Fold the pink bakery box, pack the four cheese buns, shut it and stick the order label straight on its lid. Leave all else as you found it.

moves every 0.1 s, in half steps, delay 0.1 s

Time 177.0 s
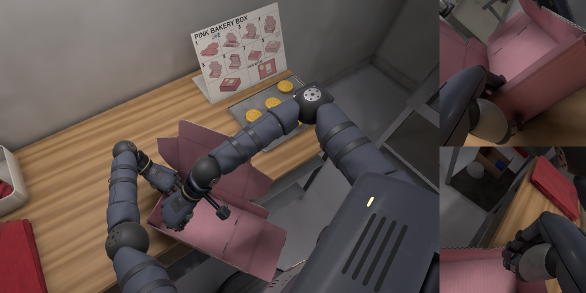C558 R470698305500600500416500445000t515542624i522551626m504549625r487551622l472553610e556633360 L455725339515599493411517542017t515466622i520434624m504433624r487434621l473432609e445662284

Rt501503499 Lt501487496i500508498r501503499
Lt501487496i500509498m500503499r501503499
Lt501486496i500509498m500504499l500501500
Lt501486495i500510497r500503500
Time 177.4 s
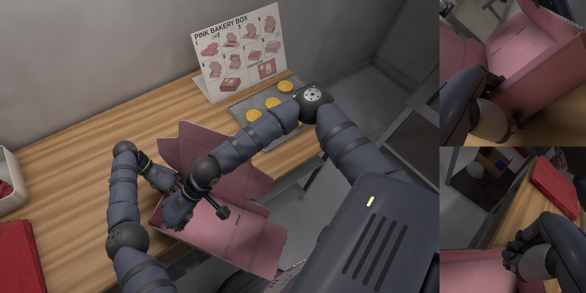C558 R470698305500600500416500445000t515542624i522551626m504549625r487551622l472553610e556633360 L455725339515599493411517542013t516463622i521436624m504435624r488435620l473434609e445662284

Lt501485495i499511497m500504499l500502500
Lt501484494i499512496m500505499r500503500
Lt501483494r500504499l500502500
Lt502482493i500512496m500505499r500504499
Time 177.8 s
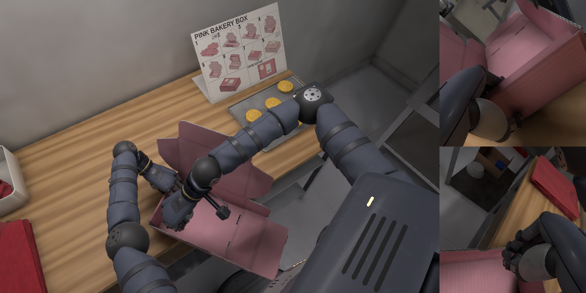C558 R470698305500600500416500445000t515542624i522551626m504549625r487551622l472553610e556633360 L455725339515599493411517542009t516461622i521438624m504437624r488437621l473436609e445662284

Lt502481492i500513495m501505498r500504499l500502500
Lt502480492i500514495m501506498r500504499
Lr500504499
hold
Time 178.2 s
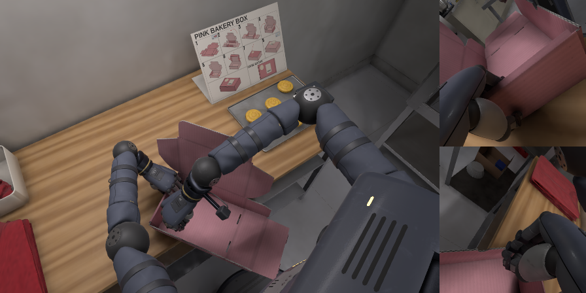C558 R470698305500600500416500445000t515542624i522551626m504549625r487551622l472553610e556633360 L455725339515599493411516542006t516460622i521439624m505438624r488439621l473437609e445662284

Lr500504499
L504500500500498498500
L500500496500492498500m500505498
L498500492500484500500
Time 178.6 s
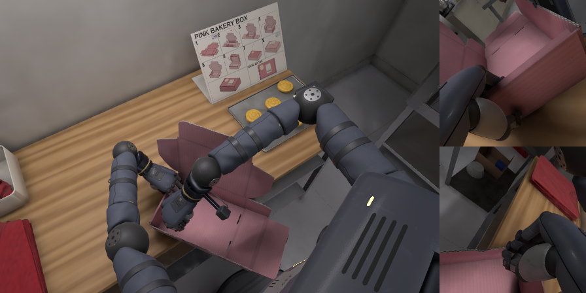C558 R470698305500600500416500445000t515542624i522551626m504549625r487551622l472553610e556633360 L455725339516599494410517540006t516460622i522439624m505439624r487439621l473437610e444662283

L492500488498474500500r501505498l500503499
L486500486498466498500
L484498484500462498500t502481492i499513495m500507497
L487498482500462500500i499515494r500504499e452516431
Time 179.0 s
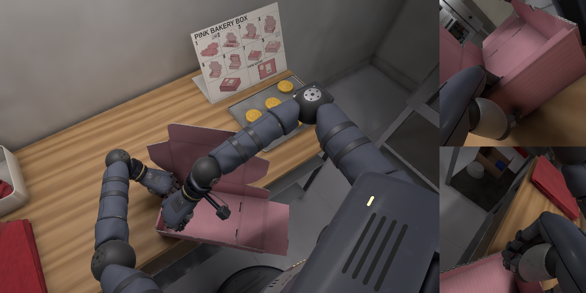C558 R470698305500600500416500445000t515542624i522551626m504549625r487551622l472553610e556633360 L452725336517599497403517519005t516458622i522439624m504439624r488440620l473440609e435667271

Re498490500 L487498482500462500500
R500500500 L487500482500462498500
R496500502 L487500482502462498500
R492502506 L485498482502462500500
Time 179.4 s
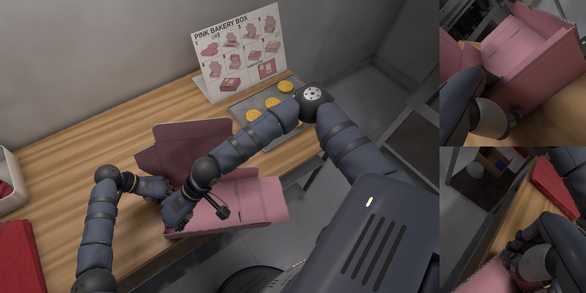C558 R470698305500600500416500445000t515542624i522551626m504549625r487551622l472553610e556632360 L450725333517599501402517494004t516458622i522439624m504440624r488441620l473440609e429670260

R488504508 L485500482500462500500
R486506510 L488500484500464498500
R484510510 L494500492500464498500t500483493i499515495r500504499
R482514511 L498500498500466500500
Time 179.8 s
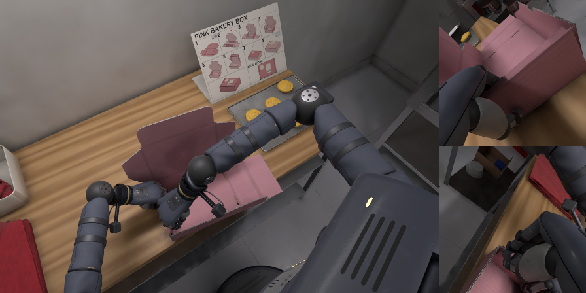C558 R467699307500600500416500445000t515542624i522551626m504549625r487551622l472553610e554634359 L447725329516599506408517464004t516458622i522439624m504440624r488441621l473440609e423673244

R482516511 L500500500500472500500
R482516511 L500500500502476500500e493496472
R484518510 L500500498502484500500t500481492i498516494m500507497r501504499
R488518506 L500500500500490500500
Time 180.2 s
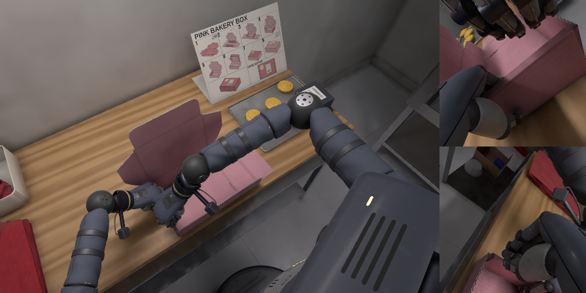C558 R463702309500600500416500445000t515542624i522551626m504549625r487551622l472553610e552636358 L447725329514599509415517449004t516459622i522440625m504440624r487441621l473440609e422673239

R494514504 L500500500
R496508504
hold
hold
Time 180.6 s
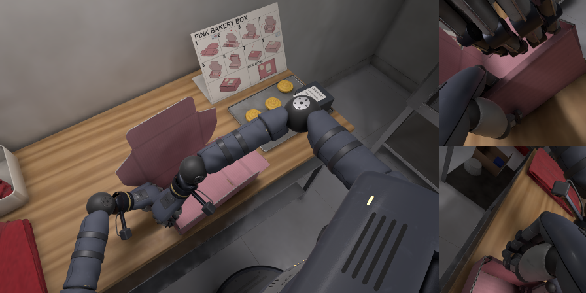C558 R462705310500600500416500445000t515542624i522551626m504549625r487551622l472553610e551638357 L447725329514599509417517447004t515458622i520440625m504440624r488441621l473440609e422672237

R504502502500486500500
R506506506500472500500 Lt500482492r500505498
R508508508500470500500
R508510508500474500500
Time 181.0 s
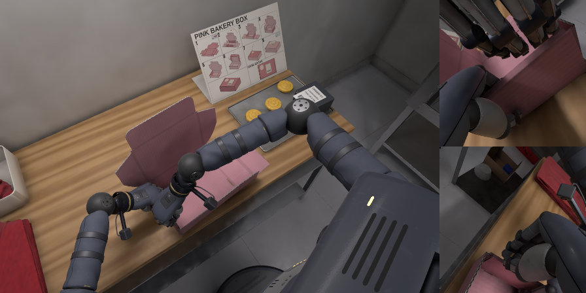C558 R463706311500600500426500433000t515542624i522551626m504549625r487551622l472553610e551641357 L447725329514599509417517447003t515458622i520440625m504440624r487442621l473440609e422672237

R504512506500484500500
R502516502 L500502500
R500518500 L500504500
R502522500i499494498r500496500l500496500 L500506500
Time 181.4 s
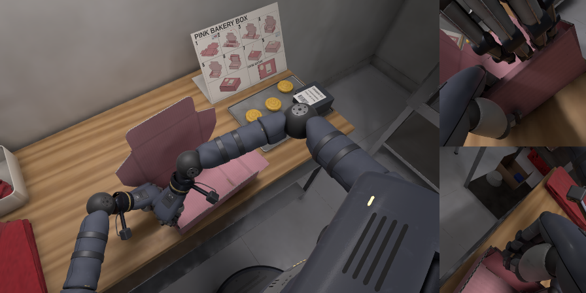C558 R463708312499600500431499428000t515541624i522551625m504548624r487551622l472553610e551644356 L447725329514599509417517447003t515458622i520440625m504440624r487442621l473440609e422672237

R504530502m500501501 L500508500
R504538502
R506544504i500497499 L500510500
R508548506 L500512502
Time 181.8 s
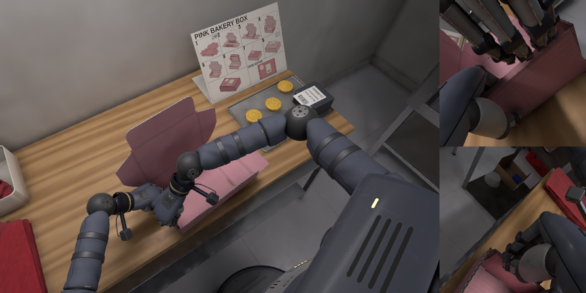C558 R462708311498600499430498428000t514539624i521547624m504545623r487547622l472549610e551645356 L447725329514599510417517447003t515458622i520440625m504440624r487442621l473440609e422672237

R508550508t501509497i500497499m500503502
hold
Ri499498499
hold
Lt500483493i501516494
hold
R510546510
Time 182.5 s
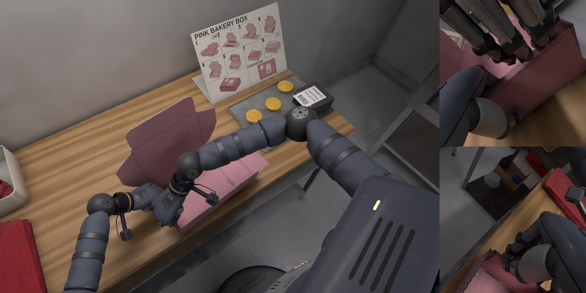C558 R462708311498600499430498428000t514538624i521546624m505544622r487547622l472549610e551646356 L447725329513599510417517447003t515459622i521440625m504440624r487442621l473440609e422673237

R508532508e500500500 L500512500
R508516508
R506500506
R508488502t501508498
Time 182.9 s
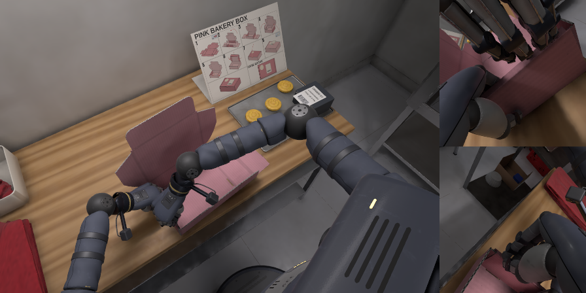C558 R463708311500600500431500428000t515541624i521550625m504547624r487547622l472549610e551644356 L447725329514599510417517447003t516459622i522440625m504441624r487442621l473440609e422673237

R520484489506504502500
R537488471510508508500t501508498i499496499r500504500l500504500
R551502453512510510500t501509497
R558514444512510512500t502510497i499494498
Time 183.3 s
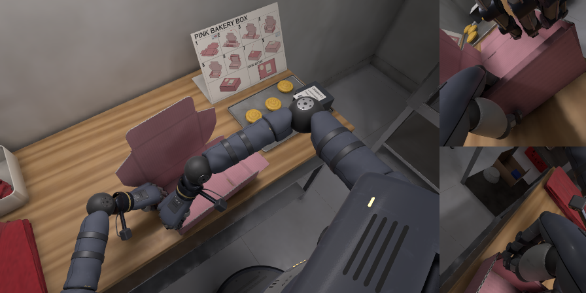C558 R470706306495600506427501431000t514542624i521551626m504548625r487550622l472552609e555638359 L447725329514599510417517447003t516459622i522440625m504441624r487442621l473440609e422672237

R554530446512508510500m500499499
R543546455510508508500t501503499i500497499m500501500
R525554473508506508500t501502499i500498499
R510552492506502508500e506546492
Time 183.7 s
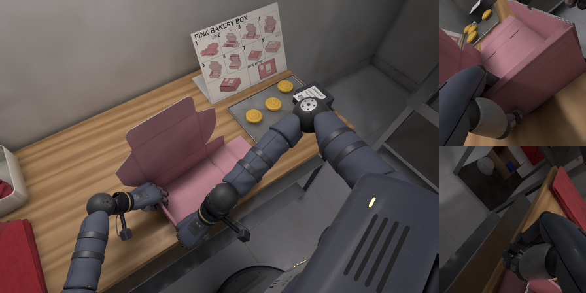C558 R479714296489598514424500435000t514541624i521550626m504549625r487551622l472553610e558645359 L447725329514599510417517447003t516459622i522440625m504441624r487442621l473440609e422672237

R498540508504500504500i500499499
R487524518
R485510518 Lt498483493r501505498
R488504516t501504498
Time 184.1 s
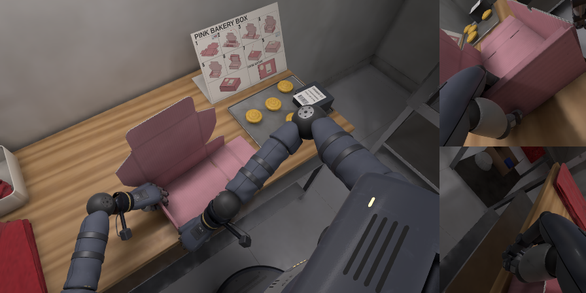C558 R478720298487598515424500435000t514540624i521549625m504549625r487551622l474552609e558648358 L447725329514599510417517447003t516459622i522440625m504441624r487442621l473440609e422673237

R490504516
R489506518i501501500l497501500
hold
Rt501504499
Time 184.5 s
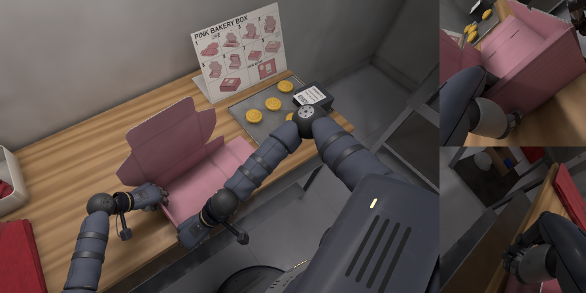C558 R477720300485598516424499435000t514539624i521548625m504549625r487551622l479551608e558647358 L447725330514599510417517447003t515459622i522440625m504441624r488442621l473440609e422673237

R494506512
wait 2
R496506510 L500508498t499492497i499508497m500503499r500502499
R498506508 L502506498t500499500i500501500m500501500r500501500
Ri500502500 Lt500502500i500499500m500499500r500498500l500498500
L504506500t500503500i501497500m500497500r500497500l500497500
L506504502i500497500m500497500r500497500l500496500
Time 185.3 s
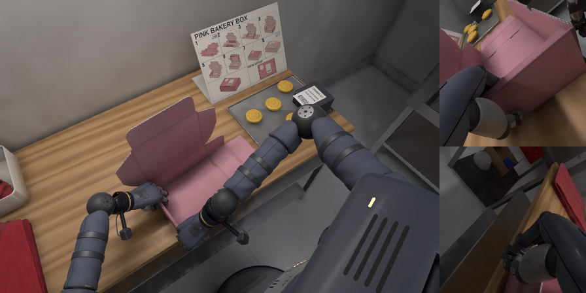C558 R477720300486598516424499435000t514539624i521548625m504549625r487551622l477552608e558647358 L447725330514599510417517447008t515461623i522438625m504439624r487441621l473439609e422673237

L504502502t501501500r500498500
Rt501503499 Lm500499500
Lt501499499m500499499
Lt501498499
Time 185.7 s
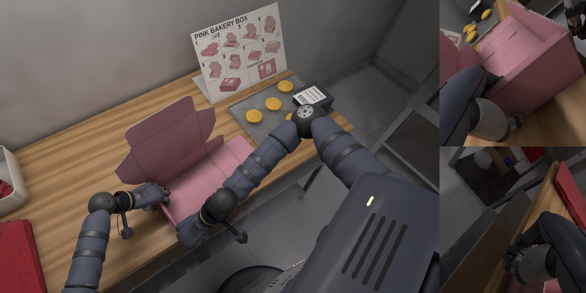C558 R477720300486598516424500435000t514539624i521548625m504549625r487551622l475553609e558647358 L447726330514599510417517447014t514465623i522435625m504436624r487438621l473436609e422673238

Li500501499
Lt501498499m500501500
Rt500503499 L502500500
R502498500500502500500i501505501 Lt501505502i499499500m500500502r500503501l500503501
R514484498498506500500t500498499i501509502m500505500r500504500l498503501 L500500498t501506502i499498501m500502502r500504501l500504501
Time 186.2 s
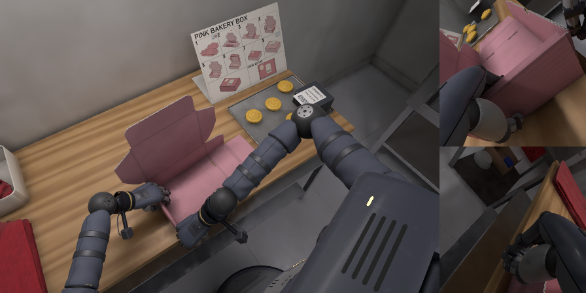C558 R476720301487598516424500435000t514539624i521548625m504549625r487551622l474553609e558647359 L448726330514599509417517447014t515465622i522435625m504436624r487438621l473436609e422673238

R526466499496512500500t500490500i502515502m500510501r500511500l497511501 L498500498t500505502r500502500
R528446501492526502500t500484500i502518500m500513500r501514500l499512500 L496500498m500505500r500499499l500504500
R520436503488540504500i500516499m500511500r501510499l500513500 L496500498m500506500
R508442512484554504500t501492501i499510499m500511500r500509500l500509499 L496500498t500494498i500504499m501502499r500501500l500499500
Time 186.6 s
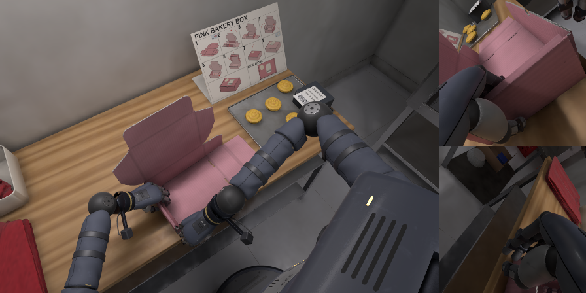C558 R481712301488598513415496447018t514528624i523563626m504560625r488562622l472563610e566648361 L447726330514599509417517447020t515470625i521433626m503438626r487439621l472441610e422673237

R497454522482562503500l500506500 Lt502481494i500510497m501503498r500501500
R491472528482568505500i499501500e516538492 Lt503471488i500515495m501506496r501503499
R487488530482570505500t500501500 Lt503472488i500514495m500509496r501504499
R483498530480572505500t500501500 Lt502480492i499513496m500509497r500503499l500501500
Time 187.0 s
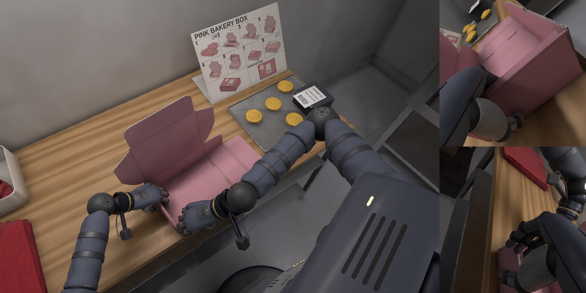C558 R481703305489599505401489493031t514523624i522570626m504569625r487569622l472571609e570657359 L447726329514599509417517447004t516459621i521439624m504440624r488440621l473439610e422673237

R481504525480570505500t501501500i499499500 Lt502482492i499513495m500509496
R479508521480568505500e479550471 Lt502481492i499514495m501509496r500502499l500502500
R475510519482566505500e471546469 Lt503479491m501510496l500502500
R478510515484562506500t500501500e467542467
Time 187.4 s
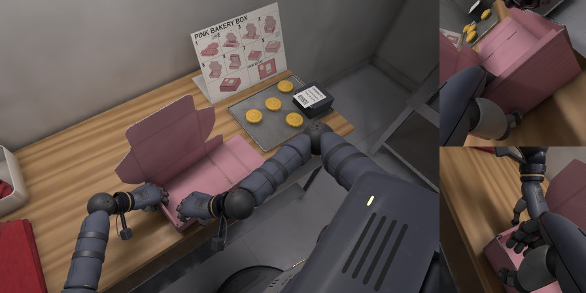C558 R476704311485599496411489545030t515524624i521569626m504569625r487569622l472571609e566668353 L447726329514599509417517447004t515459622i521440624m504442624r488442621l472441610e422673237

R480510511486556506500e467536469
R484508508488544504500
R488510506492532502500
R494508502496518502500
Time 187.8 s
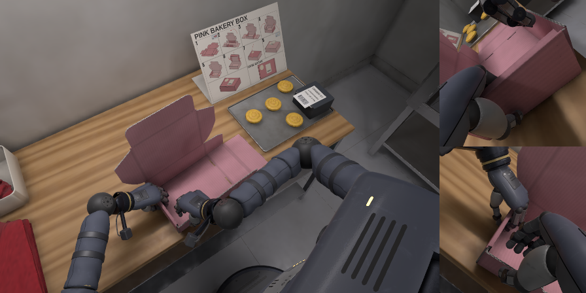C558 R472706313480598492435493575029t515525624i521569626m504569625r487569622l472571609e561674347 L447726329514599509417517447003t516460622i521440624m505442625r488442620l472442610e422673237

hold
hold
hold
R500516498500498500500 L500500498
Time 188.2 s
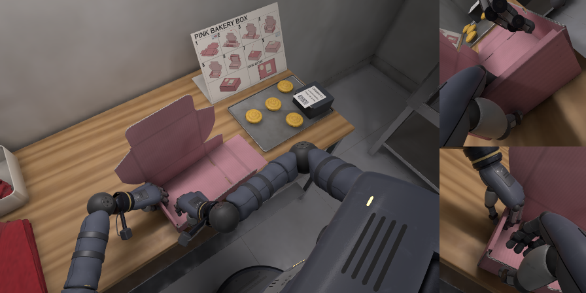C558 R471707313479597492439493579029t515525624i521569626m504569625r487569622l472571609e560675346 L447726329514599509417517447003t516460622i521440624m505442625r488442620l472442610e422673237

R500534498500496500500 L500502498
R502548498 L500502500
R500552498 L500504500t502480491r500502499
R496554496e506516490
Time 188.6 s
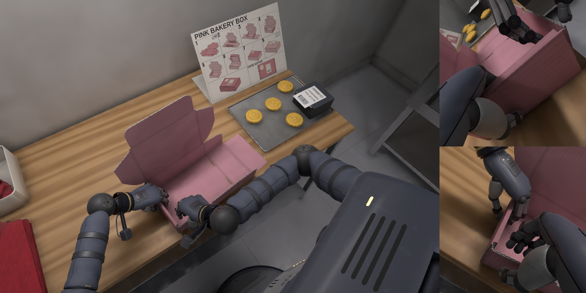C558 R471716313479598492437493578029t515525624i521569626m504569625r487569622l472571609e563679345 L447726329514599509417517447003t516460622i521440624m505442625r488442620l472442610e422673237

R494550494 L500502500
R492536494
R492524494
R492512494
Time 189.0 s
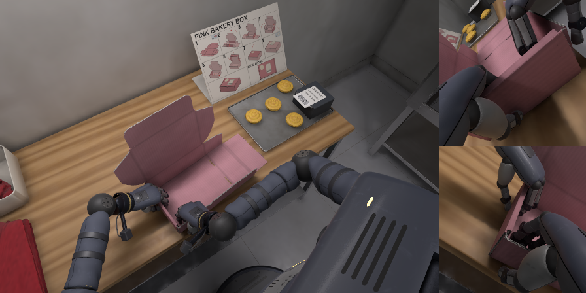C558 R470724311479597492437493578029t515525624i521569626m504569625r487569622l472571609e562681342 L447727329514599509417517447003t516460622i521440624m505442625r488442620l472442610e422673237

R494504494
R496500496
hold
hold
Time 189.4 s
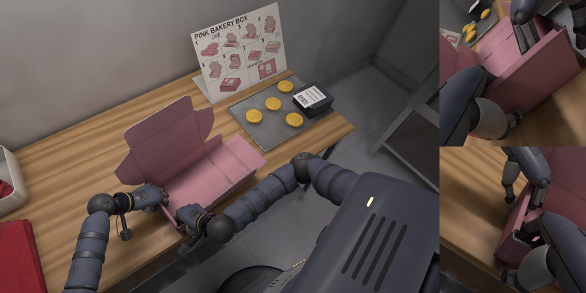C558 R469725310479597492437493578029t515525624i521569626m504569625r487569622l472571609e561682341 L447727329514599509417517447003t516460622i521440624m505442625r488442620l472442610e422673237

Rt500504500i500494500m500496500r500496500l500495500
Rt500505500i500493500m500495500r500495500
R502500498t500505500i500493499r500495500l500495500
Rt500504500i500493499m500495500r500495500l500494500
R502500498t500504500i500494500m500495500r500495500l500494500 Lt501481492i499514495r501502499
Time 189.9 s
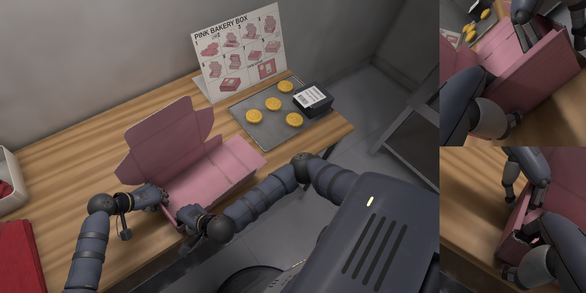C558 R469725310479597492437493578017t515530624i521561625m504564625r487563622l472565610e562682341 L447727329514599509417517447003t516460622i521440624m505442625r488442620l472442610e422673237

Rt500504500m500495500r500495500l500494500
R502500498t500504500i500499500m500495500r500495500l500494500
Rt500505500i500501499m500495500r500495500l500494500
Rt500505500m499500500r500497500l500494500 Lt502479491i500515494m500510495l500502500
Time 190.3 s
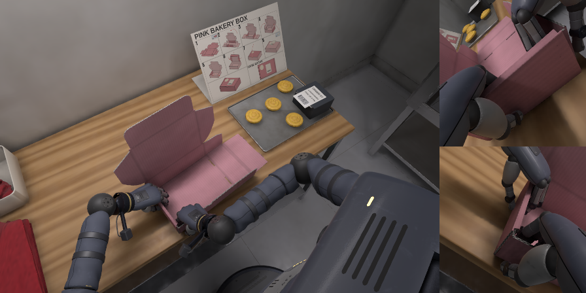C558 R469725310479597492437493578010t515535624i521559626m504559626r487559622l472558610e562682341 L447727329514599509417517447003t516460623i520441624m505442625r488442620l472442610e422673237

Rt500505500r500500499l500499499
Rt500505500m500501499
Rt499505500l501500499
Rt500506497i500497499m501497499r501499500
